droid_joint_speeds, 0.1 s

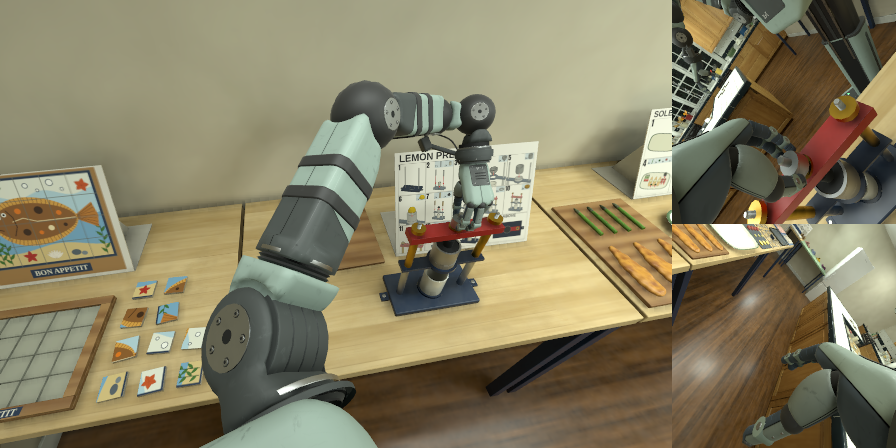R joints 167 21 31 130 52 -10 19, 444 -221 1182, 0 0 -100, 91 -42 0, 81, tips 13 -8 103, 20 86 105, 5 88 106, -9 34 55. L joints 127 38 2 60 -58 -87 -76, 494 347 1125, 0 0 -100, 31 95 0, 23, tips 11 -21 104, 20 -57 106, 4 -55 105, -9 -36 47. Torso joints 819. Base. Head 65 46. Camera 89 73 1553, 29 63 -72, 91 -42 0

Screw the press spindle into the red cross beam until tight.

[0.00, 0.00, -0.01, 0.00, 0.00, 0.00, -0.01, 0.00, 0.000, 0.000, 0.000, 0.000, 0.000, 0.000, 0.000, 0.000, 0.000, 0.000, 0.000, 0.000, 0.31, -0.14, -0.65, 0.36, -0.10, 0.76, 0.32, 0.71, 0.001, 0.013, 0.001, 0.003, -0.012, 0.000, -0.001, -0.009, 0.001, 0.000, 0.000, 0.000, 0.000, 0.000, 0.000, 0.00, 0.00, 0.00]
